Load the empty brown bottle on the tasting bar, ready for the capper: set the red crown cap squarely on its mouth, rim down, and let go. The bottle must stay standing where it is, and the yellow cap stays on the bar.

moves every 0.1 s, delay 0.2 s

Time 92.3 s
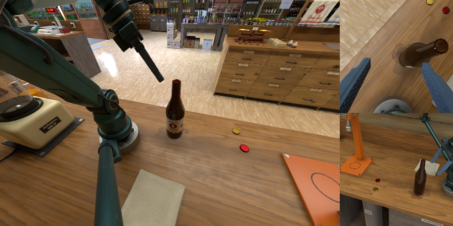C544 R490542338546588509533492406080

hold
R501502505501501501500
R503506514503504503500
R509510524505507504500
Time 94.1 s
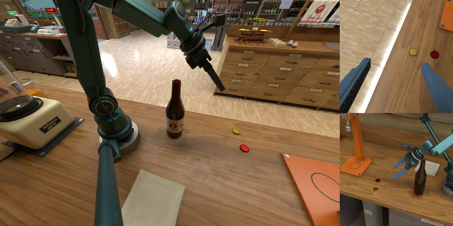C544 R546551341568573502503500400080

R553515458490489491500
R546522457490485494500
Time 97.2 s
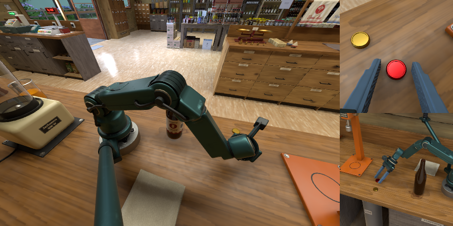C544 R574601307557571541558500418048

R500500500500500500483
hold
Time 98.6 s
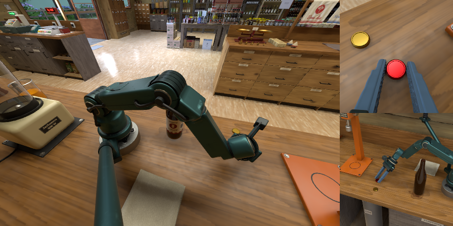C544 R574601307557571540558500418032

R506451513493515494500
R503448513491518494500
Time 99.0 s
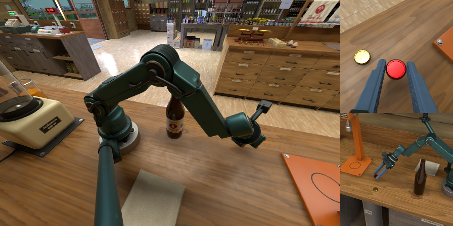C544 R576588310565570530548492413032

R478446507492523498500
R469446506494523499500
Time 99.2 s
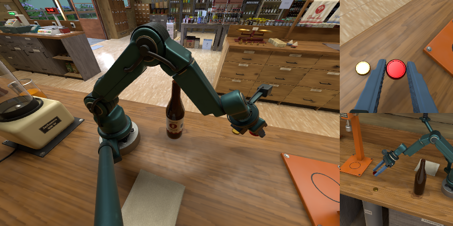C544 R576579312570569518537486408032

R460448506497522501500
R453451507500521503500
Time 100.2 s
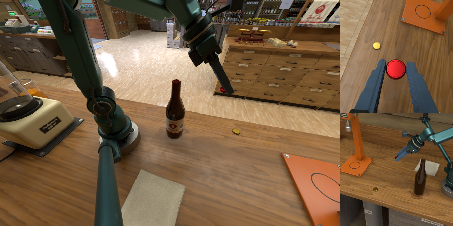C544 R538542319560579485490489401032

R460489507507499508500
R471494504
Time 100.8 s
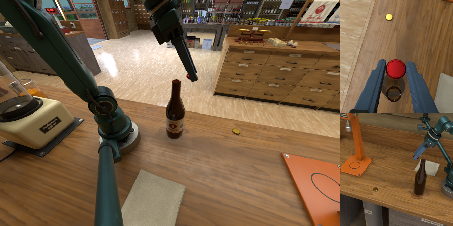C544 R516536323548588495490500401032

hold
hold
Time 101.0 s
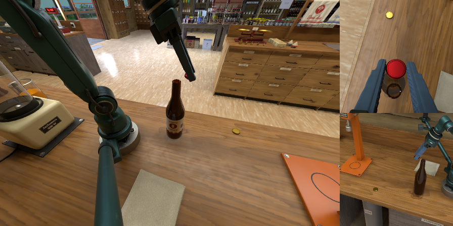C544 R515536323547588495490500401032

R493504501
R485507501
R480509502
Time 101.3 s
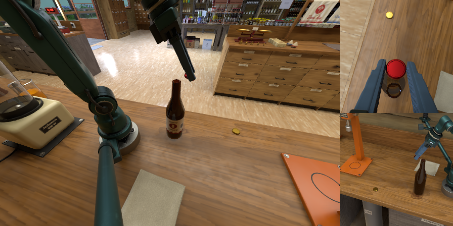C544 R515536323548588495490500401032

R481508502
R484506501
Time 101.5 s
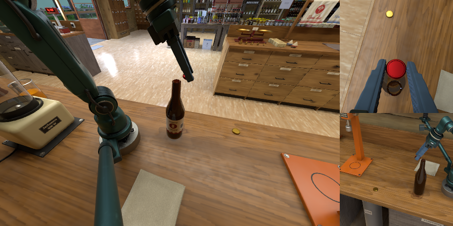C544 R513537324548588495490500401032

R488503501
R491502501
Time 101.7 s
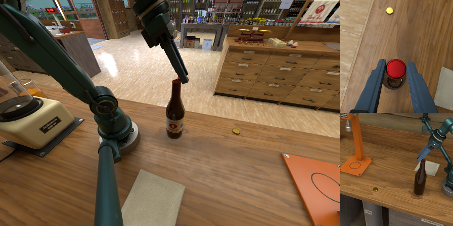C544 R511538324548588495490500400032

R493501501
R494501501
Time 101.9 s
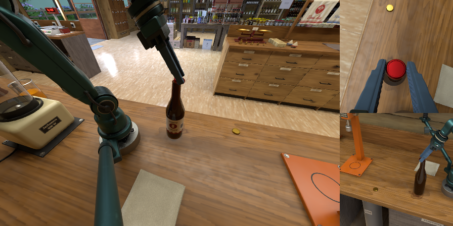C544 R508539324548588495490500401032

R495500500500500498500
R497501500499500493500
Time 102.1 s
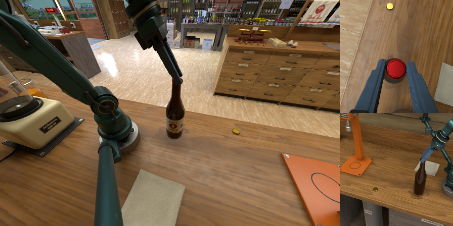C544 R506539324548588495490500401032

R498501500499500488500
R499501500498500484500
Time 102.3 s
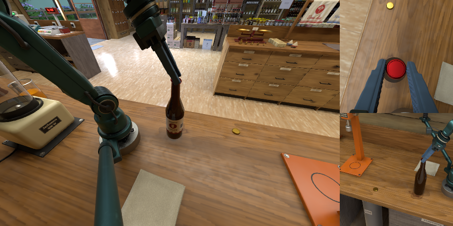C544 R505539324548588495490500401032

R500501500499500483500
R501501500499500485500
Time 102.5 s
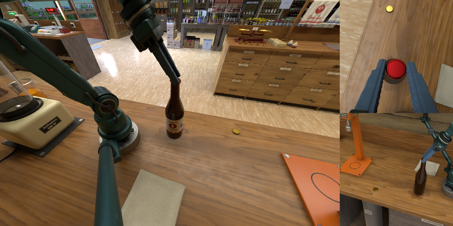C544 R505539324551586494490500401032

R502501501499500489500
R502501501499500493500
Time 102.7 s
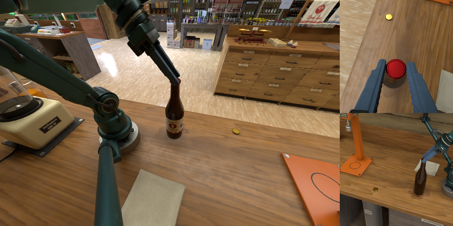C544 R505539324561579493490500401032

R502501500
hold
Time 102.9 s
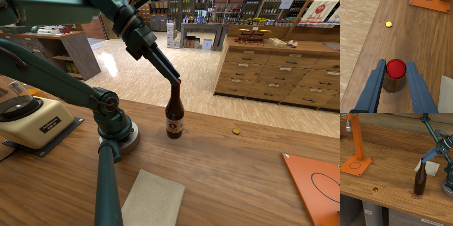C544 R505539324567574493490500401032

hold
hold
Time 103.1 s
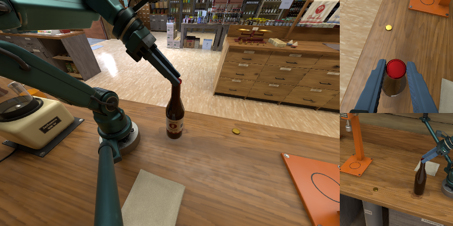C544 R506539324569572493490500401032

R500502500500500500514
hold
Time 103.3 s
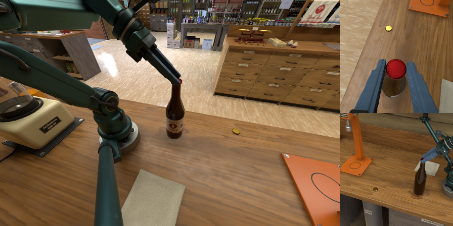C544 R506539324570571493490500401032

hold
hold
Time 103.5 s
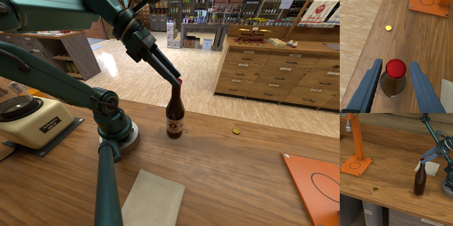C544 R506540324570572493490500401043

R500498500500500500520
R499490500
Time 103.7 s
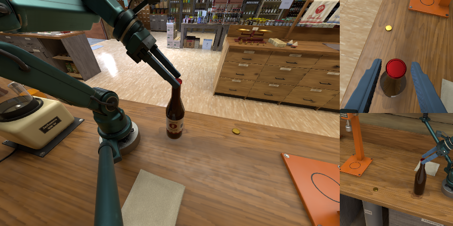C544 R506540324570571493490500401046

R498481500500500500514
R497470501
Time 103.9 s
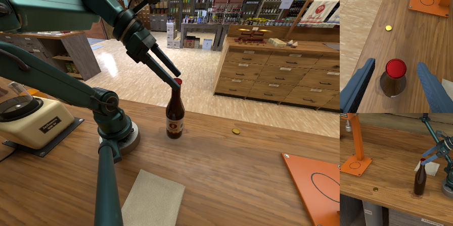C544 R506540324570571493490500401066

R496462501
R495459501
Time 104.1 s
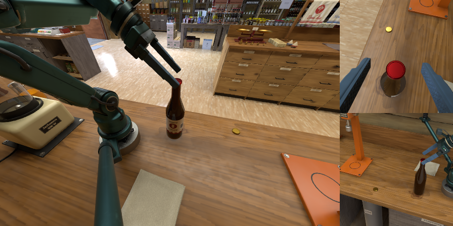C544 R505536324570571493490500401080

R495461500
R496469500
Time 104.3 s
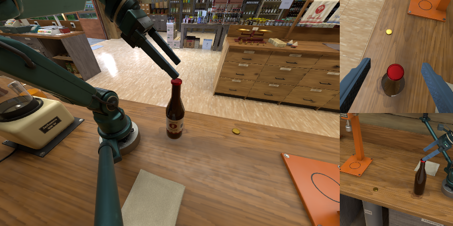C544 R505530324570571493490500401080

R497478500
R499487500
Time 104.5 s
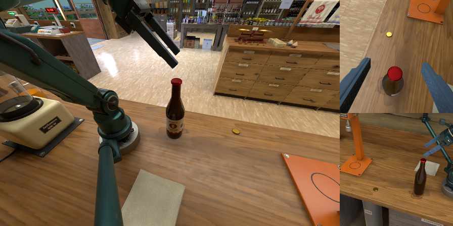C544 R504524325569572493490500401080

hold
hold
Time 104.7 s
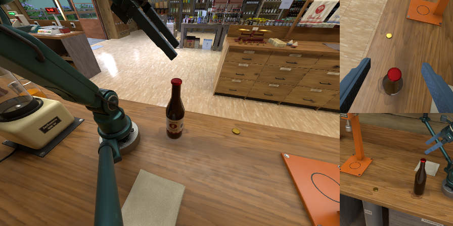C544 R503520325569572493490500401080

hold
hold
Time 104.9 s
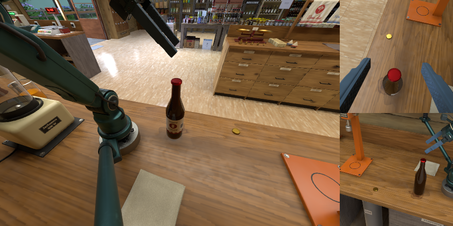C544 R503519325569572493490500401080

hold
hold
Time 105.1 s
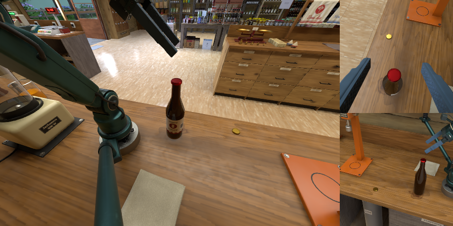C544 R503519325570571493490500401080

hold
hold
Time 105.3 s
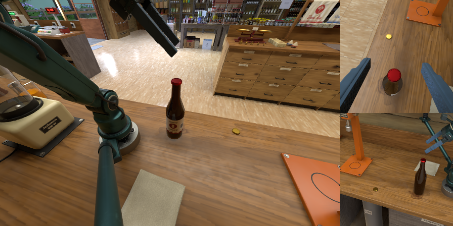C544 R503519325570571493490500401080

hold
hold
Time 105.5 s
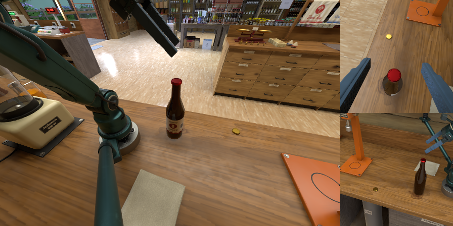C544 R503519325570571493490500401080

hold
hold
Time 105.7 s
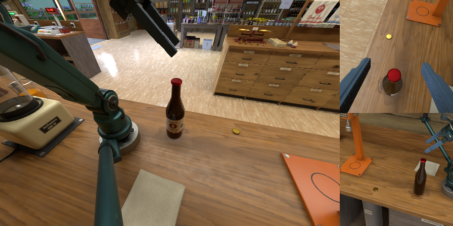C544 R503519325570571493490500401080

done
